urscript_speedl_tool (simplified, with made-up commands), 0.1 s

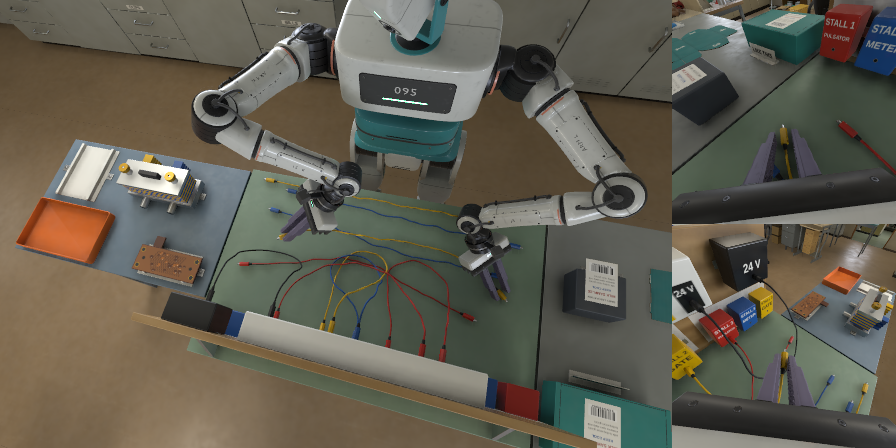R -228 898 322, -68 71 -22, -30 0 95, 13. L 345 1079 191, 39 71 -59, -83 0 -55, 28. Base. Camera 1096, -10 93 36, 99 11 0

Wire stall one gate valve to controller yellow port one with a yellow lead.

right: speedl(in_tool([0.000, 0.000, 0.000, 0.00, 0.00, 0.00]), a=5)
right: rq_move(255)
left: speedl(in_tool([0.000, 0.000, 0.000, 0.00, 0.00, 0.00]), a=5)
left: rq_move(255)
set_base([0.000, 0.000, 0.00])
